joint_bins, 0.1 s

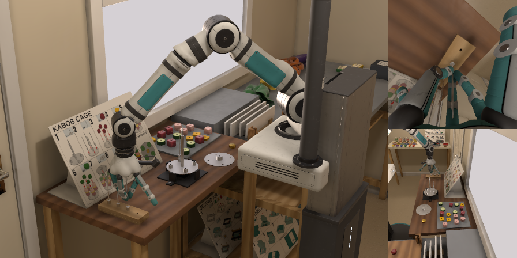R joints -45 42 95 0 43 -24, 463 406 939, 0 0 -100, 35 94 0, 0, tips 0 -9 147, 112 -36 130, 5 6 148, -4 5 149, -108 -35 133. Torso joints 754. Base. Camera -640 1687 1918, 50 -76 -41, -84 -55 0

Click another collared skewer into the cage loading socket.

128 127 128 128 129 128 0 128 128 128 128 128 128 128 128 128 127 128 129 129 128 129 128 128 128 128
